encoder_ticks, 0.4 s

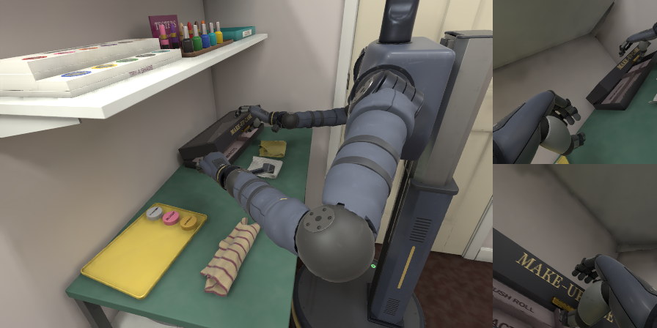R joints 5 41 -29 117 -48 -42 83, 576 -247 587, 82 -4 -57, 57 -3 82, 64, tips 14 5 124, 21 84 125, 4 85 125, -13 85 122, -27 85 110. L joints 32 75 -60 122 143 8 -77, 498 190 592, 50 -41 -77, -59 49 -64, 21, tips 15 -29 124, 21 -64 125, 4 -65 125, -13 -65 122, -28 -66 110. Torso joints 685. Base. Camera 141 797 1021, 33 -80 -50, -94 -35 -6
2101,2520,1715,3376,1506,1571,2992,64,14,5,124,21,84,125,4,85,125,-13,85,122,-27,85,110,2411,2896,1365,3441,3675,2139,1167,21,15,-29,124,21,-64,125,4,-65,125,-13,-65,122,-28,-66,110,685,0,0,2048

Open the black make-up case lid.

2121,2525,1712,3381,1537,1563,2970,65,15,5,124,22,84,125,4,85,125,-13,85,122,-28,87,109,2410,2896,1365,3441,3675,2139,1167,21,15,-29,124,21,-64,125,4,-65,125,-13,-64,122,-28,-67,110,686,0,0,2048
